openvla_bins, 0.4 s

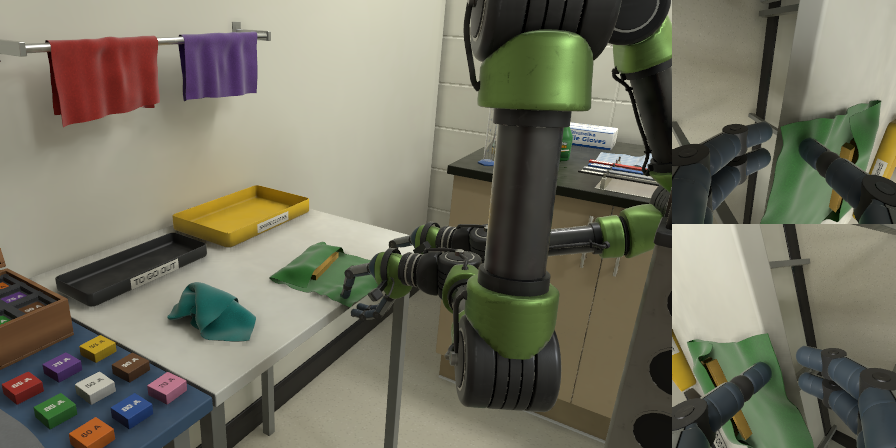R 127 103 1230, -59 52 62, 50 84 -22, 20, tips 0 -19 146, 12 18 146, -12 18 146. L 36 151 1105, -58 52 63, -62 -78 7, 21, tips 0 20 146, 12 -18 147, -12 -17 147. Base. Camera 549, 2 -93 -37

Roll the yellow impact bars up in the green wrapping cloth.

123 127 130 120 133 116 63 128 124 128 128 131 128 128 132 128 126 126 130 122 131 121 56 128 130 127 128 125 128 128 125 128 128 128 128
